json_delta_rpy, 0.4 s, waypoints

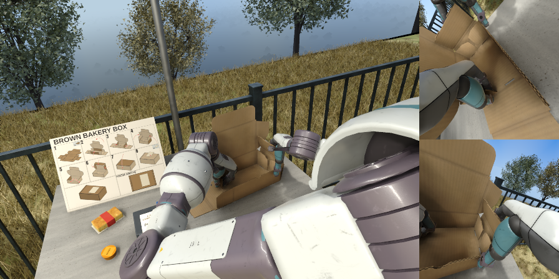R 693 -94 93, 36 6 -93, 83 -47 29, 109, tips 18 -8 153, 30 122 155, 6 122 154. L 750 132 20, 24 22 -94, -13 97 20, 9, tips 21 -50 153, 31 -66 147, 8 -92 150. Base. Camera -52 454 722, 82 -30 -49, -40 -91 -10

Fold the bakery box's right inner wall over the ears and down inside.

{"right": {"position": {"x": 3.6, "y": 2.3, "z": -0.5}, "rotation": {"roll": -0.7, "pitch": -0.5, "yaw": 0.7}, "grip": 0.88, "thumb": {"thumb_x": 7.3, "thumb_y": 4.7, "thumb_z": 1.1}, "index": {"index_x": 0.0, "index_y": 0.0, "index_z": -1.0}}, "left": {"position": {"x": -0.9, "y": 1.9, "z": -24.1}, "rotation": {"roll": 0.4, "pitch": 1.0, "yaw": -0.3}, "grip": 0.00, "thumb": {"thumb_x": 3.4, "thumb_y": -17.1, "thumb_z": -6.0}, "index": {"index_x": -1.3, "index_y": 13.7, "index_z": -7.7}, "middle": {"middle_x": 0.2, "middle_y": -7.2, "middle_z": 2.9}}, "base": {"forward": 0.1, "left": -0.1, "turn_left": 0.0}}
